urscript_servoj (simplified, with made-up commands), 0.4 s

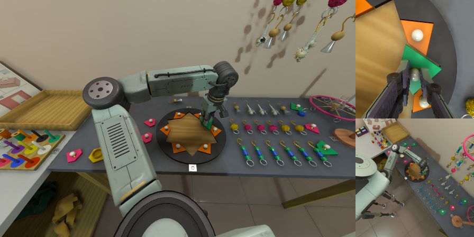R joints -24 108 79 115 -102 -92 -101, 604 -254 45, 15 0 -99, 15 -99 2, 16. Torso joints 608. Base. Head -13 45. Camera 235 -19 462, 69 -16 -70, -23 -97 0
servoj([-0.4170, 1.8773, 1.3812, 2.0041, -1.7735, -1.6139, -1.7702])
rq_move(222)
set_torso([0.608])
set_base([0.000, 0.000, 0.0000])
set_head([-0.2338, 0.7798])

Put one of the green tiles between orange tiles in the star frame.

servoj([-0.4024, 1.8667, 1.4063, 2.0011, -1.7590, -1.6098, -1.7774])
rq_move(200)
